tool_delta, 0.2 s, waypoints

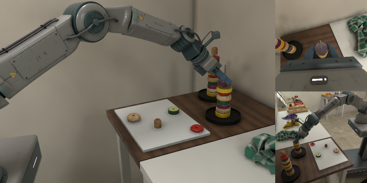R 292 337 938, 70 71 9, 14 -1 -99, 47. Camera 494, -2 36 93, 100 6 0

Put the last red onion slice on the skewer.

R492501508500500500499
